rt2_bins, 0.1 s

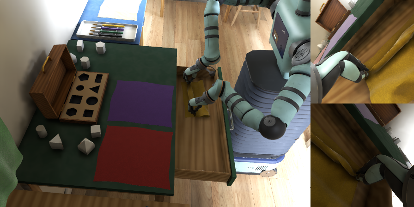R 493 14 730, 0 0 -100, 100 7 0, 0, tips 13 32 104, 18 39 104, 3 36 104. L 479 219 731, 0 0 -100, -100 -7 0, 0, tips 12 -31 103, 18 -38 104, 4 -33 102. Base. Camera 681 1032 1728, -1 -65 -76, -100 -4 5

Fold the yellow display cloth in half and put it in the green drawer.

0 128 128 128 128 128 128 255 128 128 128 128 128 128 128 128 128 128 128 128 128 128 128 255 128 128 128 128 128 128 128 128 128 128 128 128
